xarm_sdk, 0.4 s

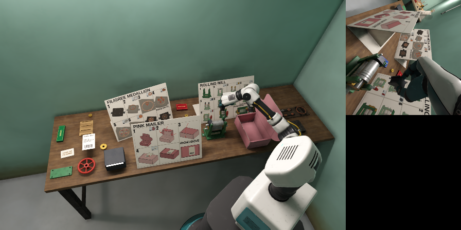R 507 -456 250, 37 -19 -91, 51 86 3, 7, tips 15 32 124, 15 64 125, 7 45 63, -10 43 56, -22 42 51. Base. Camera 39 450 1319, 45 -45 -77, -67 -74 3
arm.set_servo_cartesian([506.9, -456.1, 249.8, 178.3, 24.4, 148.6])
arm.set_gripper_position(66)
arm.move_thumb(15.4, 31.9, 124.0)
arm.move_index(15.5, 63.7, 125.0)
arm.move_middle(6.5, 45.0, 62.6)
arm.move_ring(-10.1, 43.2, 55.7)
arm.move_little(-22.0, 41.8, 51.0)
base.move(0.0, 0.0, 0.0)

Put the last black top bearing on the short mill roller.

arm.set_servo_cartesian([475.6, -455.7, 234.1, 179.5, 21.5, 149.6])
arm.set_gripper_position(0)
arm.move_thumb(15.4, 44.0, 120.9)
arm.move_index(17.5, 49.8, 121.0)
arm.move_middle(6.5, 44.5, 62.9)
arm.move_ring(-10.4, 42.6, 55.8)
arm.move_little(-21.3, 40.9, 51.7)
base.move(-0.1, -0.2, 0.0)
